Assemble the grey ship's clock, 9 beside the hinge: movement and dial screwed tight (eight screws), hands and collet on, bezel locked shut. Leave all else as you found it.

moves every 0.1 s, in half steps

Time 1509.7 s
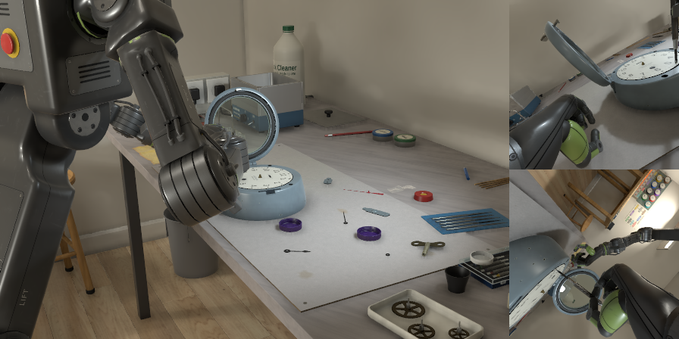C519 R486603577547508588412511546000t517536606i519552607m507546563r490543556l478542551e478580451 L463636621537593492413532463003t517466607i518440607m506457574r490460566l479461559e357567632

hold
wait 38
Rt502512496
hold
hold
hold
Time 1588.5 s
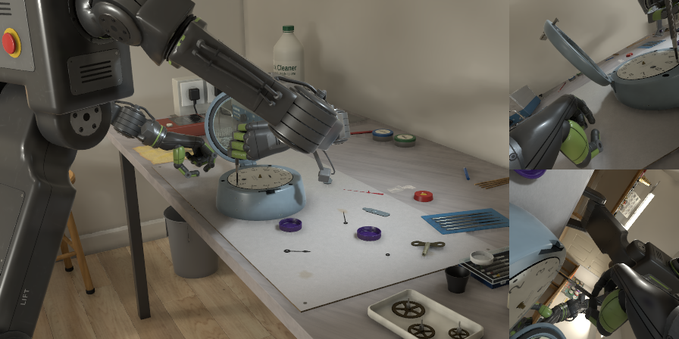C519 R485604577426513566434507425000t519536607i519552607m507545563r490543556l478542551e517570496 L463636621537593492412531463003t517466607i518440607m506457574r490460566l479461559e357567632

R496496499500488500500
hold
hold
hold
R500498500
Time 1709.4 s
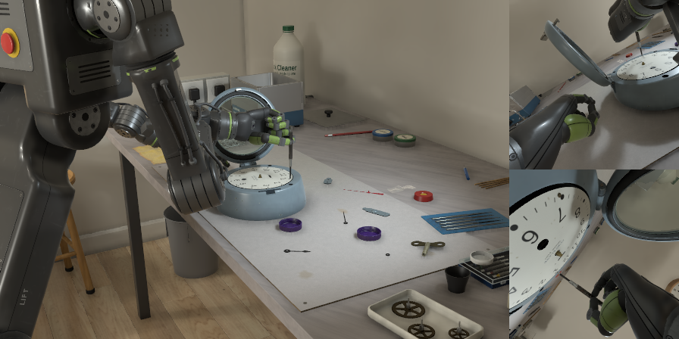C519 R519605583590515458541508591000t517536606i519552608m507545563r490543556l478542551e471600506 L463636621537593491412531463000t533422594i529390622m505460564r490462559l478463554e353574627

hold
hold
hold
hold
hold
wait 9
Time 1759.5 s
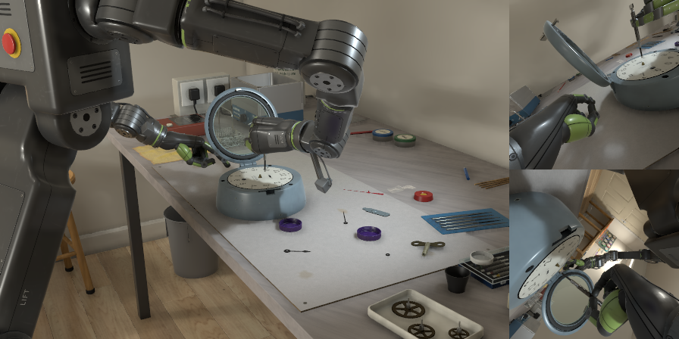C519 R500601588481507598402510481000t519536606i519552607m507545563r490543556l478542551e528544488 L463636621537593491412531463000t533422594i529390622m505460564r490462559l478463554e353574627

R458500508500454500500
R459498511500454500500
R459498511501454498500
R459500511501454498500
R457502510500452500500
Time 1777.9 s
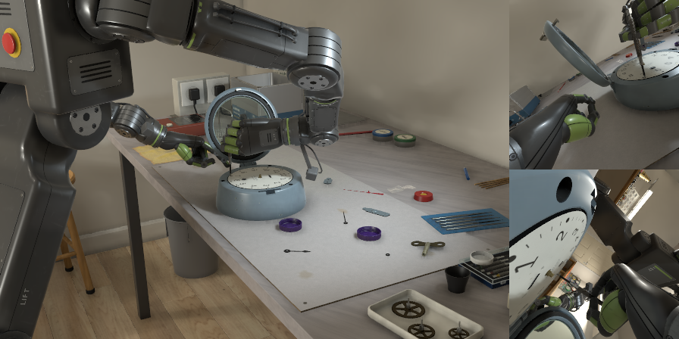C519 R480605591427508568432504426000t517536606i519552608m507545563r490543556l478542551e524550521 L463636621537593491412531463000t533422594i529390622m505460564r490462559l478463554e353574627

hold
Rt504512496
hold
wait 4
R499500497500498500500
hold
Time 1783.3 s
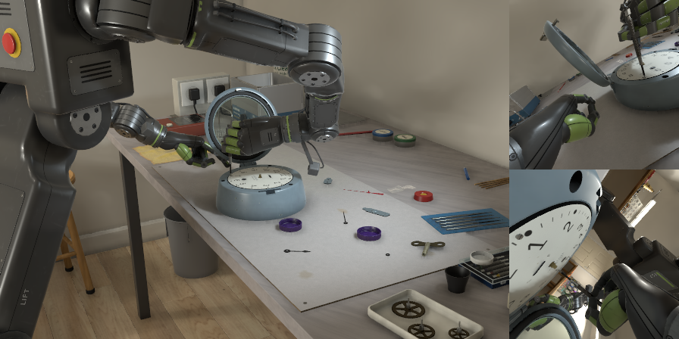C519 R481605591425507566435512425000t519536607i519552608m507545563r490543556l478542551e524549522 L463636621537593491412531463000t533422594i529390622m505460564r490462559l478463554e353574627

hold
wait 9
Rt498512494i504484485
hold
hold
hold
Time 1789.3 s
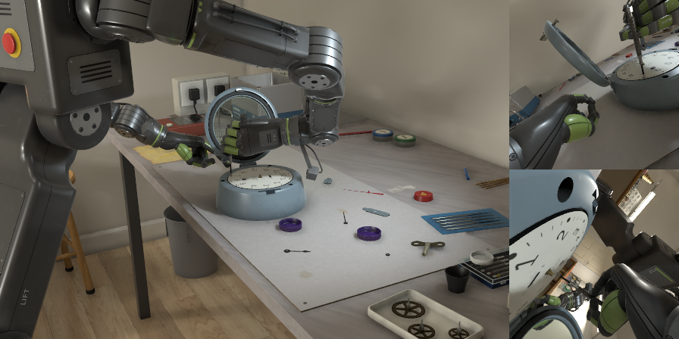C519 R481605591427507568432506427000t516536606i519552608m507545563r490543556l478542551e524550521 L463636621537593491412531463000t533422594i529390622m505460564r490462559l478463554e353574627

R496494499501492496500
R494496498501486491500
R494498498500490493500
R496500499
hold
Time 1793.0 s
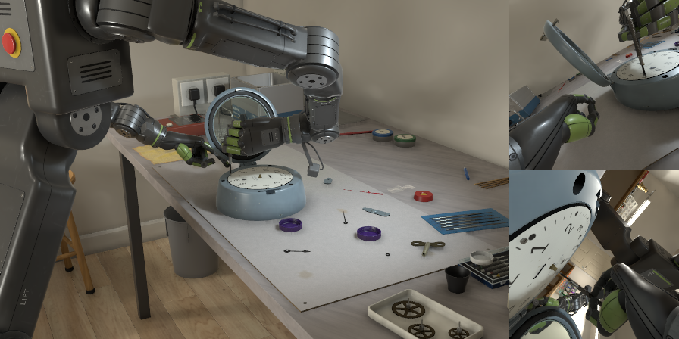C519 R481605591423507564437508423000t518536606i519552607m507545563r490543556l478542551e523550523 L463636621537593491412531463000t533422594i529390622m505460564r490462559l478463554e353574627

hold
hold
hold
hold
hold
hold
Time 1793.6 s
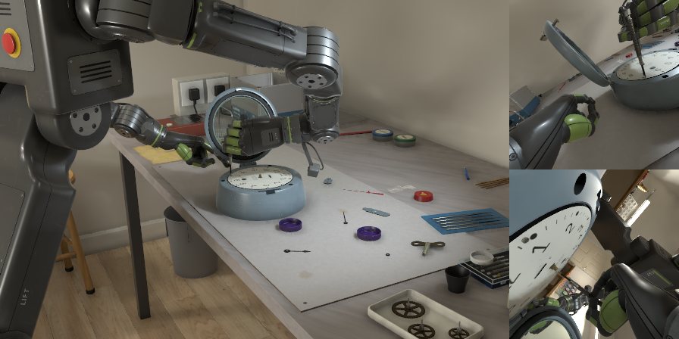C519 R481605591423507564437508423000t518536606i519552607m507545563r490543556l478542551e523550524 L463636621537593491412531463000t533422594i529390622m505460564r490462559l478463554e353574627

hold
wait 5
R498500499
R498502499
hold
hold
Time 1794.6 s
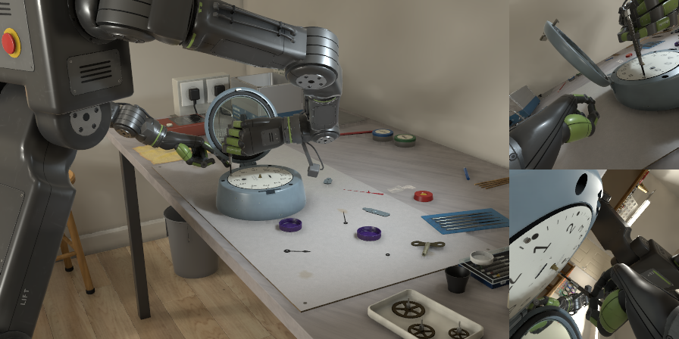C519 R481605592423507564437508423000t518536606i519552607m507545563r490543556l478542551e523550524 L463636621537593491412531463000t533422594i529390622m505460564r490462559l478463554e353574627

R498502499
hold
hold
R498502499
hold
hold
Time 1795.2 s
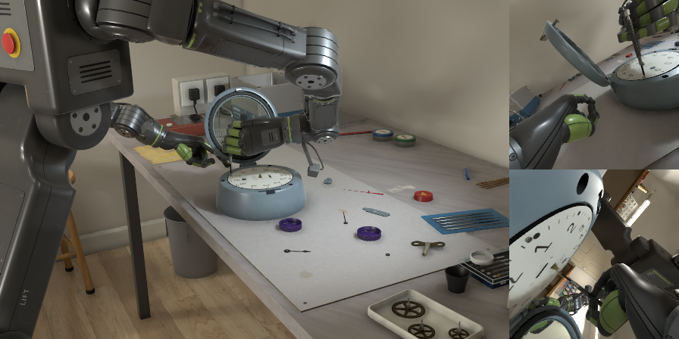C519 R481605592423507564437508423000t517536606i519552607m507545563r490543556l478542551e523550524 L463636621537593491412531463000t533422594i529390622m505460564r490462559l478463554e353574627

hold
hold
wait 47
R499502497500498500500
R498502496
R498502496500498500500
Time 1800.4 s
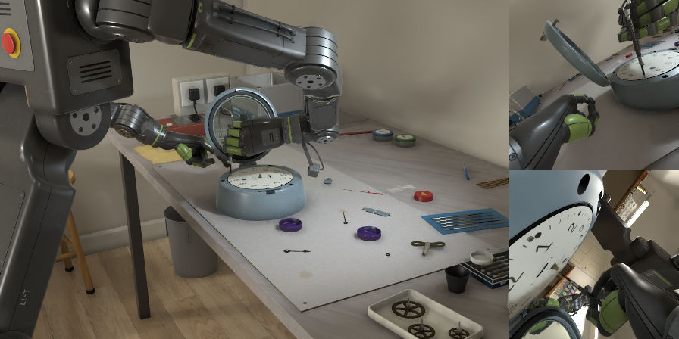C519 R481605591423507563438508422000t517536606i519552607m507545563r490543556l478542551e523550524 L463636621537593491412531463000t533422594i529390622m505460564r490462559l478463554e353574627

R498502496500496500500
R498502496
R498502496500498500500i504485486
hold
hold
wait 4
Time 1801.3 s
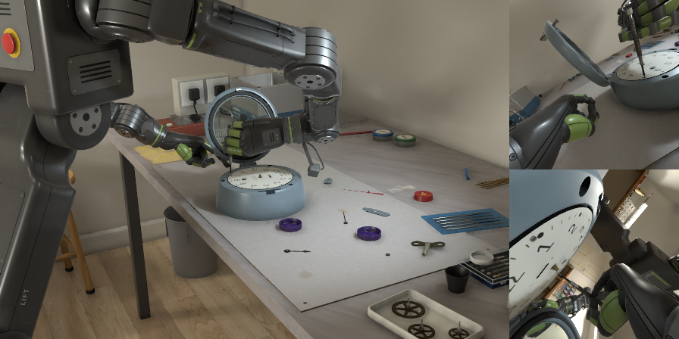C519 R481605591421507561439508421000t517536606i519552608m507545563r490543556l478542551e523550525 L463636621537593491412531463000t533422594i529390622m505460564r490462559l478463554e353574627

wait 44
Rt504513495
hold
hold
R498502496
hold
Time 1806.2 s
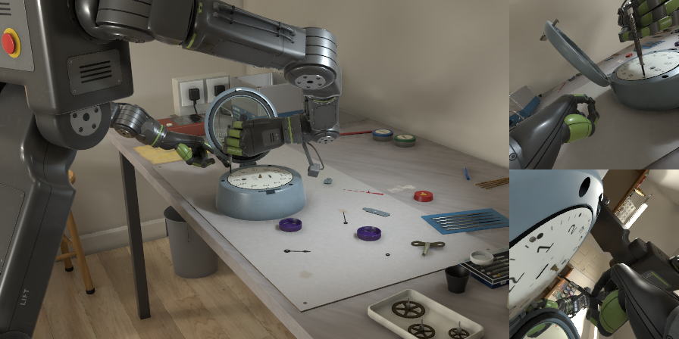C519 R481605591421507561439508421000t517536606i519552608m507545563r490543556l478542551e523550525 L463636621537593491412531463000t533422594i529390622m505460564r490462559l478463554e353574627

R498502496500502500500
hold
hold
R497502498
hold
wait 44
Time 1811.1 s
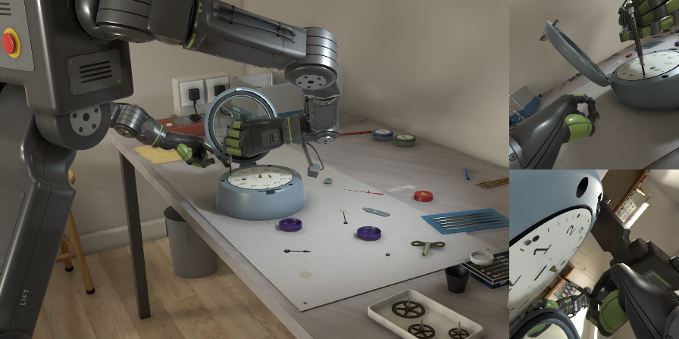C519 R480605591422507562438509422000t517536606i519552608m507545563r490543556l478542551e523550524 L463636621537593491412531463000t533422594i529390622m505460564r490462559l478463554e353574627

hold
hold
hold
hold
hold
hold
hold
hold
R498502496
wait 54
R498502496500502500500
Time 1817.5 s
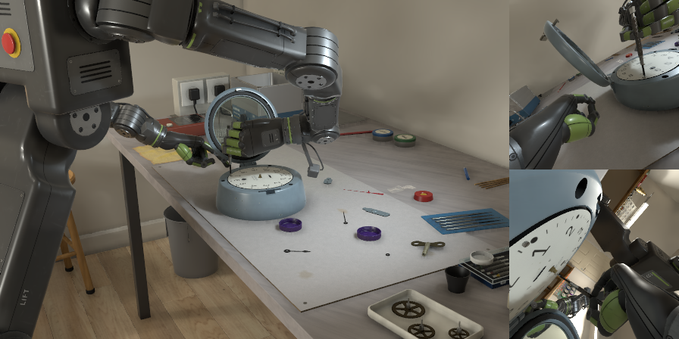C519 R480605590422507562438509422000t517536606i519552608m507545563r490543556l478542551e523550524 L463636621537593491412531463000t533422594i529390622m505460564r490462559l478463554e353574627

R498502496500504500500
hold
R498502499500498500500
R498502499500498500500
R498502499500504500500e501496503
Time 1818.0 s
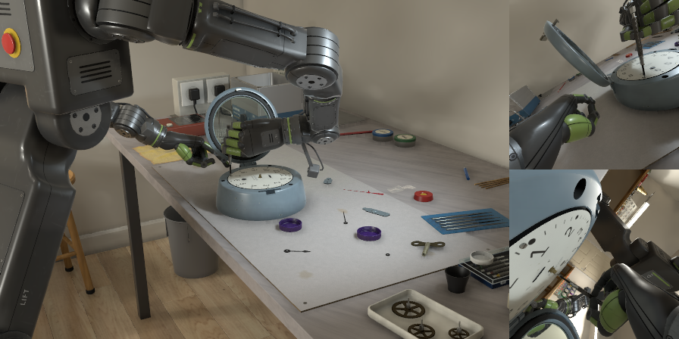C519 R480605590423507563438509422000t517536606i519552608m507545563r490543556l478542551e523550523 L463636621537593491412531463000t533422594i529390622m505460564r490462559l478463554e353574627

Re502496501
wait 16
Rt505513494i504485487
hold
hold
R497502501
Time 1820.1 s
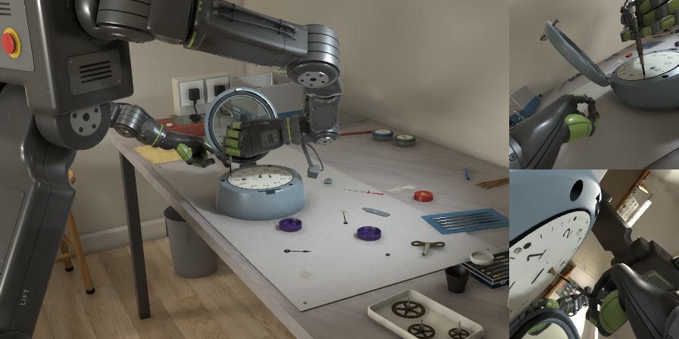C519 R480605590424507564436509423000t518536606i519552607m507545563r490543556l478542551e524549523 L463636621537593491412531463000t533422594i529390622m505460564r490462559l478463554e353574627

R499502502
R501500503
R499498502
R497496501499498502500
R498494499499496502500
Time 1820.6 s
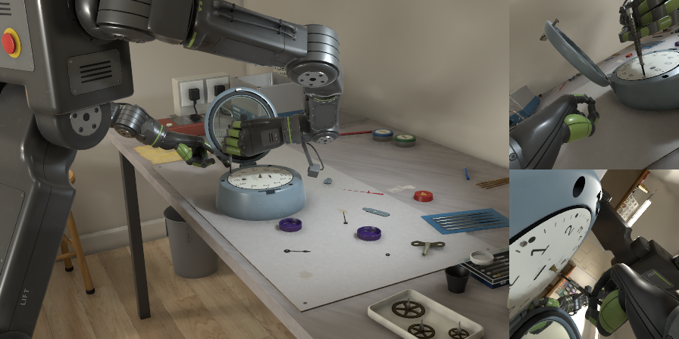C519 R481605591423507564437508423000t519536606i519552607m507545563r490543556l478542551e523549524 L463636621537593491412531463000t533422594i529390622m505460564r490462559l478463554e353574627

R498496499500496500500
hold
hold
Rt501513495
hold
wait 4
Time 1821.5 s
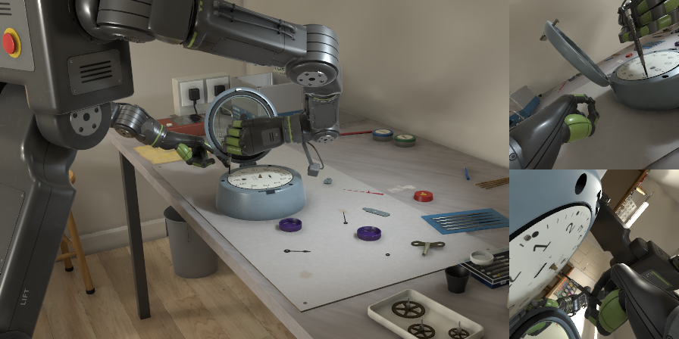C519 R481605591422507562438508422000t520536606i519552608m507545563r490543556l478542551e523549525 L463636621537593491412531463000t533422594i529390622m505460564r490462559l478463554e353574627

R498494499
R498492499501500498500
R496494499503498492500
R494498498506496487500
hold
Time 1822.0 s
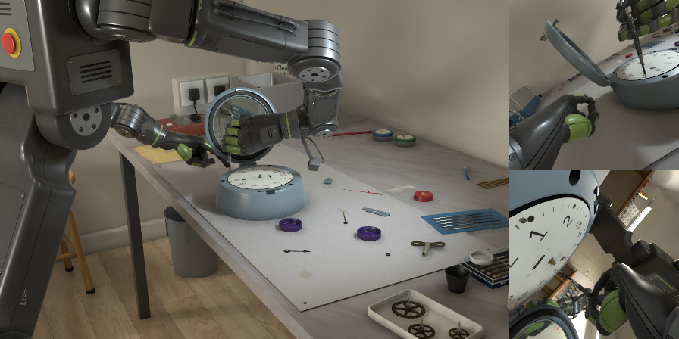C519 R480604591422510561440514421000t520536606i519552608m507545563r490543556l478542551e524547524 L463636621537593491412531463000t533422594i529390622m505460564r490462559l478463554e353574627

Rt500512495
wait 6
R497500501
hold
hold
hold
R499500497
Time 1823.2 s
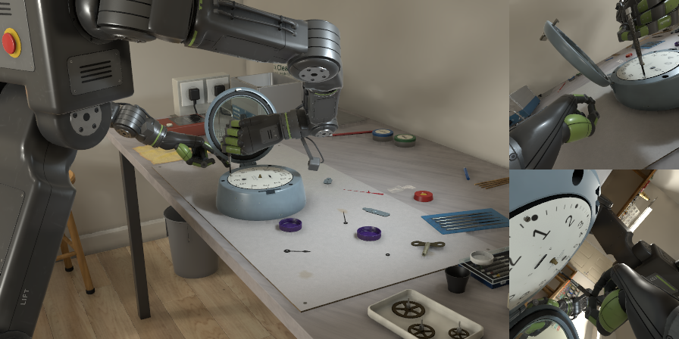C519 R480605591422510561440514421000t520536606i519552608m507545563r490543556l478542551e524547524 L463636621537593491412531463000t533422594i529390622m505460564r490462559l478463554e353574627

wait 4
Rt499512494i504485486
hold
hold
R498498499501498498500
R498500499
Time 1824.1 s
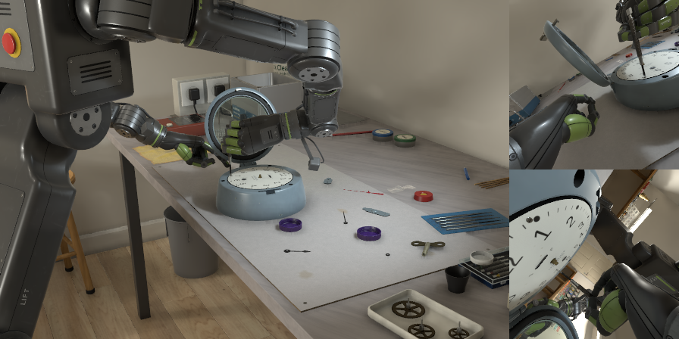C519 R480605591421510561441515421000t519536606i519552608m507545563r490543556l478542551e524547525 L463636621537593491412531463000t533422594i529390622m505460564r490462559l478463554e353574627

hold
R498502499
hold
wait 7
R498502499500498500500
hold
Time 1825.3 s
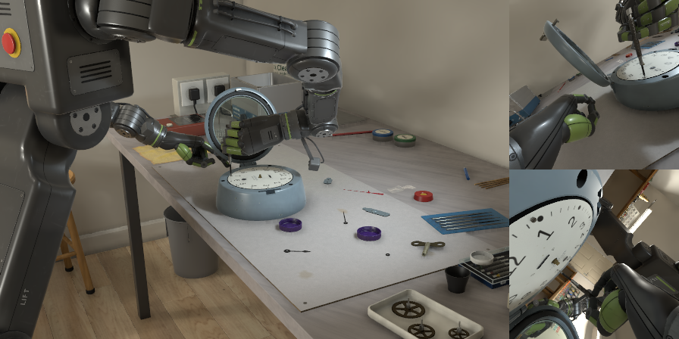C519 R480605591421510560441515420000t518536606i519552608m507545563r490543556l478542551e524548525 L463636621537593491412531463000t533422594i529390622m505460564r490462559l478463554e353574627

R498504496500498500500
R498504496500498500500
hold
R499504497
hold
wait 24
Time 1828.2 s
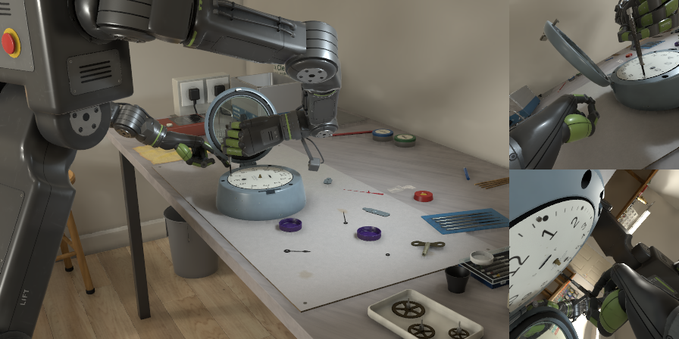C519 R480606591420510559442515420000t517536606i519552608m507545563r490543556l478542551e523548526 L463636621537593491412531463000t533422594i529390622m505460564r490462559l478463554e353574627

hold
hold
hold
hold
hold
hold
Rt501512496
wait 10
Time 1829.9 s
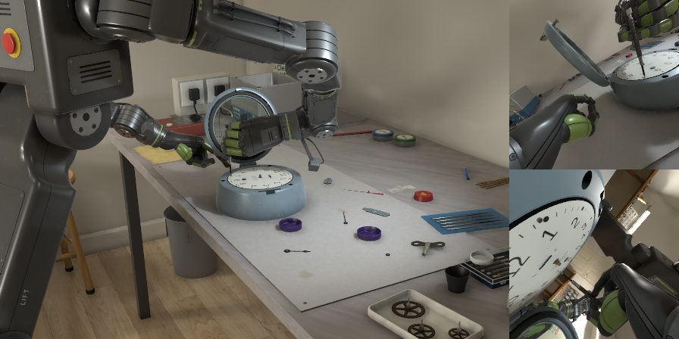C519 R480606591420510559442515420000t517536607i519552608m507545563r490543556l478542551e523548526 L463636621537593491412531463000t533422594i529390622m505460564r490462559l478463554e353574627

hold
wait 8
R499502497500498500500
R499502497500494500500
R498502499500494500500
R498502499498496499500
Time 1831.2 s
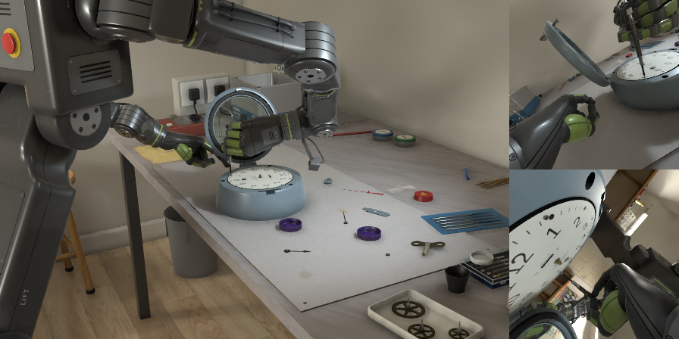C519 R480606591418510557445515418000t517536607i519552608m507545563r490543556l478542551e522548527 L463636621537593491412531463000t533422594i529390622m505460564r490462559l478463554e353574627

hold
R499502497500502500500
R499502497500506500500
R498502496500506500500
R498502496500506500500t502513495
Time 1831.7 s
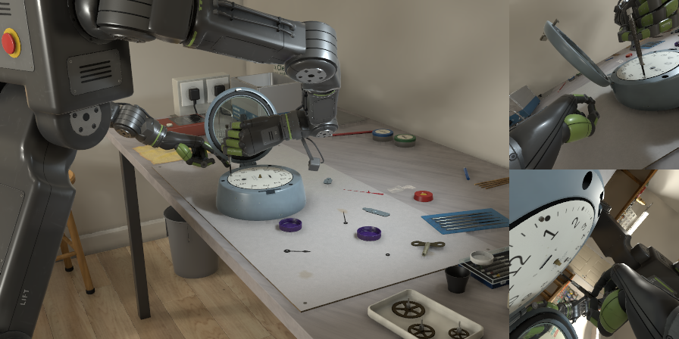C519 R480606591419510558443515419000t517536607i519552608m507545563r490543556l478542551e523548526 L463636621537593491412531463000t533422594i529390622m505460564r490462559l478463554e353574627

R498502499500506500500
R498502499500506500500
R499502497500506500500
R499502497500506500500
R498502496500506500500
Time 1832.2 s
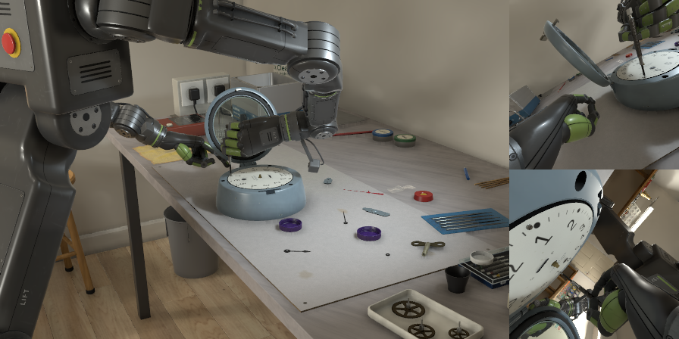C519 R480606591422510562439515422000t517536607i519552608m507545563r490543556l478542551e524548524 L463636621537593491412531463000t533422594i529390622m505460564r490462559l478463554e353574627

R498502496500506500500
hold
R498502499500502500500
hold
hold
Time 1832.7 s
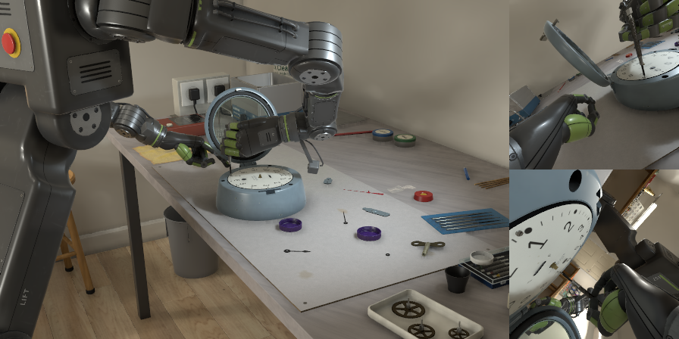C519 R480606591424510565437515424000t517536607i519552608m507545563r490543556l478542551e524548522 L463636621537593491412531463000t533422594i529390622m505460564r490462559l478463554e353574627

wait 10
Rt503513494
hold
hold
R499502497500496500500
R501502498500490500500
R500502500498488499500
R500502500498488499500
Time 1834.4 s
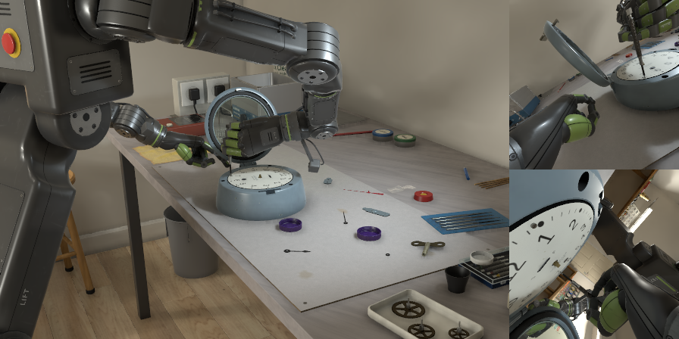C519 R480606591421510560441514420000t517536607i519552607m507545563r490543556l478542551e523548525 L463636621537593491412531463000t533422594i529390622m505460564r490462559l478463554e353574627

R498502499500492500500
R498504499500494500500
hold
R499504497500496500500
hold
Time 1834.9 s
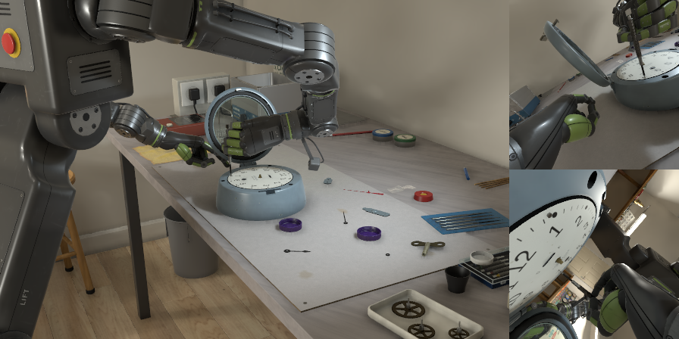C519 R480606591418510556446514417000t517536607i519552608m507545563r490543556l478542551e522549528 L463636621537593491412531463000t533422594i529390622m505460564r490462559l478463554e353574627

hold
hold
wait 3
R498504496500508500500
R498504496500516500500
R498504496498518499500
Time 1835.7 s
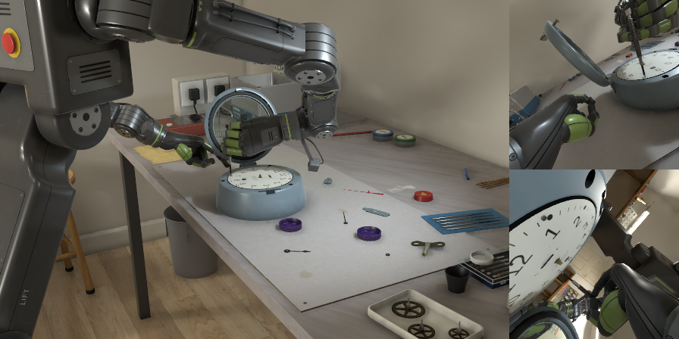C519 R480606591421509560441514420000t517536607i519552607m507545563r490543556l478542551e523549525 L463636621537593491412531463000t533422594i529390622m505460564r490462559l478463554e353574627

R498504496498520499500
R498504496500520500500
R498504496500518500500
R498504496500518500500
R498504496500520500500e508496474
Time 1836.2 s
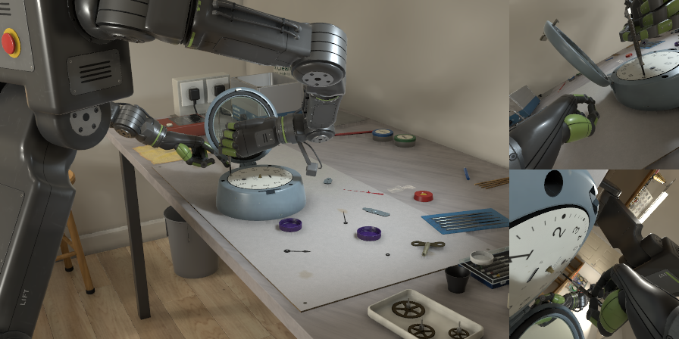C519 R480606592432510573429514431000t517536607i519552607m507545563r490543556l478542551e526548517 L463636621537593491412531463000t533422594i529390622m505460564r490462559l478463554e353574627

R498504496500520500500
R498504496498520499500
R498504496498520499500
R498506499500518500500
R499506497500510500500
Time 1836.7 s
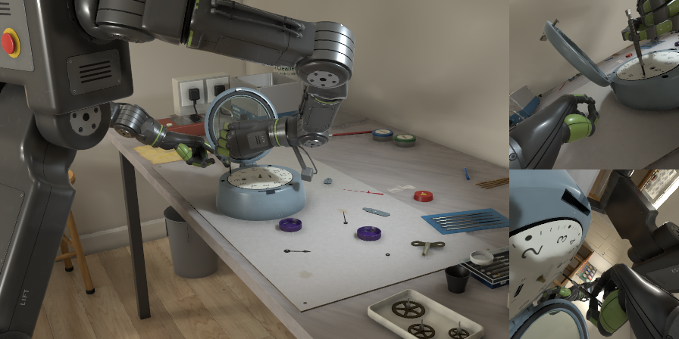C519 R480606592446510583418515445000t517536607i519552607m507545563r490543556l478542551e528547509 L463636621537593491412531463000t533422594i529390622m505460564r490462559l478463554e353574627

hold
hold
hold
R499504497500502500500
hold
hold
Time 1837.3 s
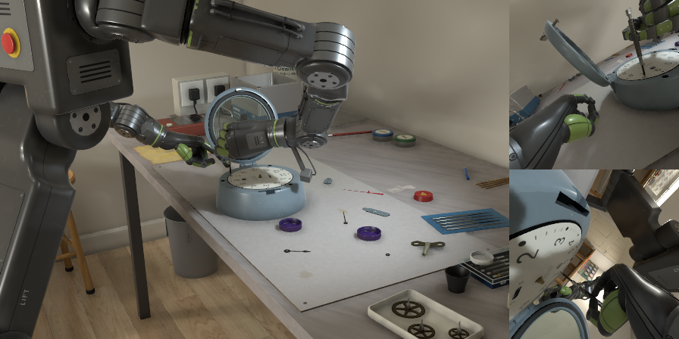C519 R480606592447510584417515446000t517536607i519552607m507545563r490543556l478542551e528547508 L463636621537593491412531463000t533422594i529390622m505460564r490462559l478463554e353574627

R499502497500496500500
R501500498500494500500
R500496500500496500500
R500492500500492500500
R501490498500474500500
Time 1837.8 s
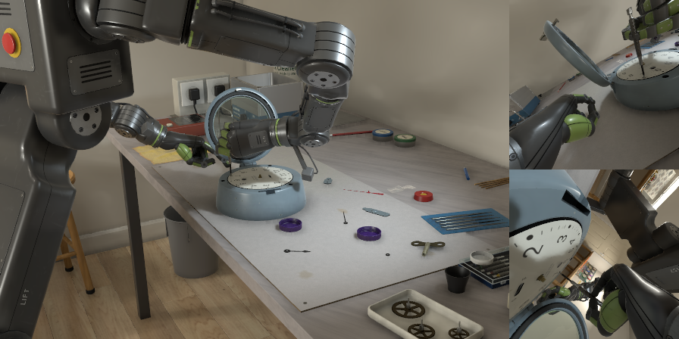C519 R480605592443510582420514442000t518536606i519552607m507545563r490543556l478542551e528547510 L463636621537593491412531463000t533422594i529390622m505460564r490462559l478463554e353574627

R501494498500456500500
R502496501500446500500
R501498503500448500500
R497498501500468500500
R497500498501488498500
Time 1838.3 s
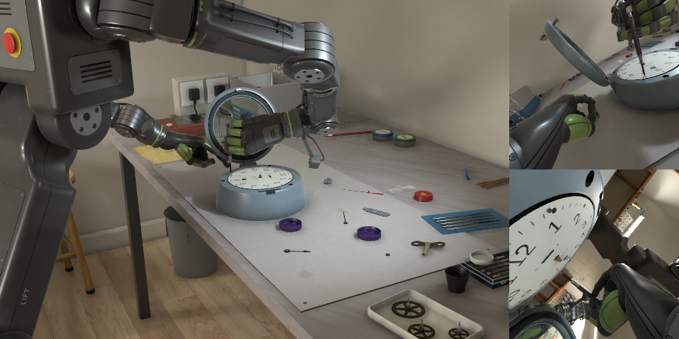C519 R480605591416510553448514415000t518536606i519552607m507545563r490543556l478542551e522549529 L463636621537593491412531463000t533422594i529390622m505460564r490462559l478463554e353574627

hold
hold
hold
hold
hold
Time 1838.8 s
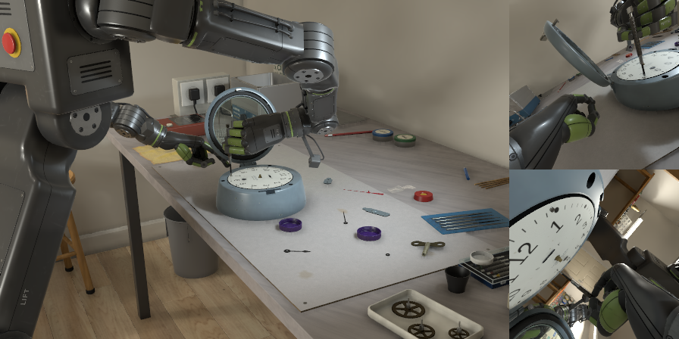C519 R480605591415510552449515415000t518536606i519552607m507545563r490543556l478542551e522549529 L463636621537593491412531463000t533422594i529390622m505460564r490462559l478463554e353574627

hold
hold
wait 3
R498498499500498500500
R498498496
R498498496500498500500
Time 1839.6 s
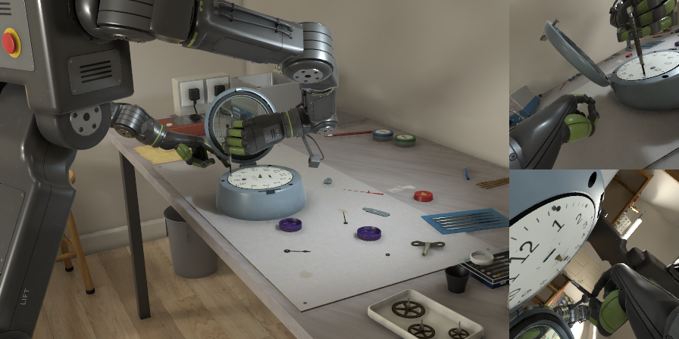C519 R480605591415510552450515415000t518536606i519552607m507545563r490543556l478542551e522549529 L463636621537593491412531463000t533422594i529390622m505460564r490462559l478463554e353574627

R498498499500498500500
R498500499
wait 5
R498498499
hold
hold
hold
hold
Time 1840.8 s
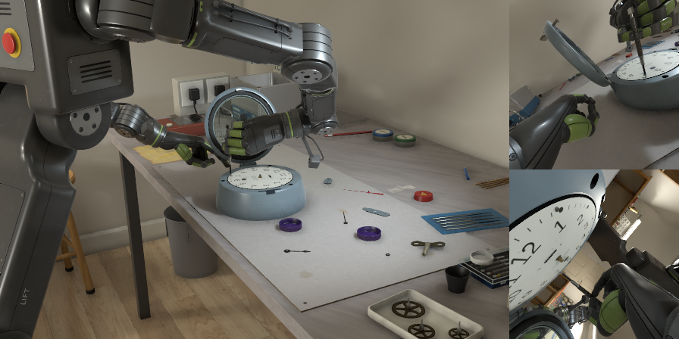C519 R480606590414510551451515414000t518536606i519552607m507545563r490543556l478542551e521549530 L463636621537593491412531463000t533422594i529390622m505460564r490462559l478463554e353574627

R498496499
hold
hold
R498498499
R498500499
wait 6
R498500499
hold
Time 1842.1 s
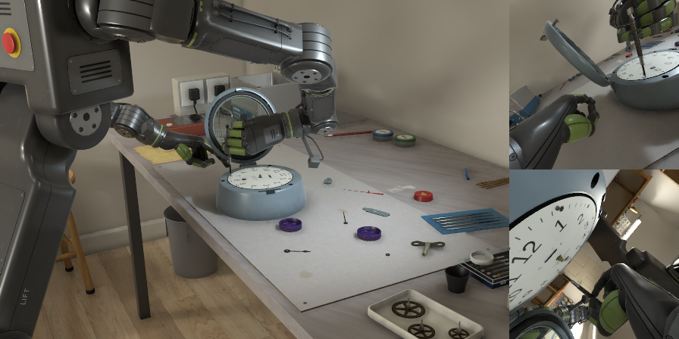C519 R480606591414510551451515414000t518536606i519552607m507545563r490543556l478542551e521549530 L463636621537593491412531463000t533422594i529390622m505460564r490462559l478463554e353574627

R498502499
hold
hold
hold
R498504499
hold
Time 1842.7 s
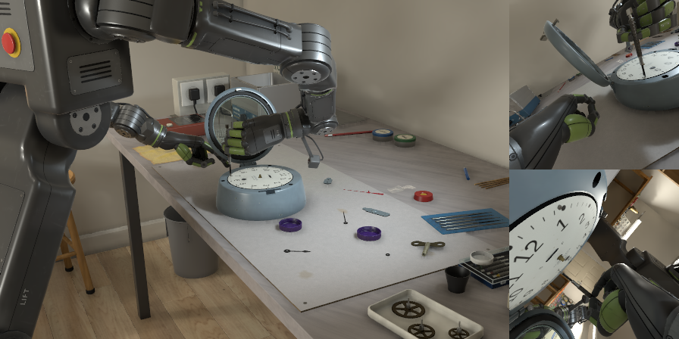C519 R480606591414510551451515414000t518536606i519552607m507545563r490543556l478542551e521549531 L463636621537593491412531463000t533422594i529390622m505460564r490462559l478463554e353574627

hold
hold
hold
Ri504485487
hold
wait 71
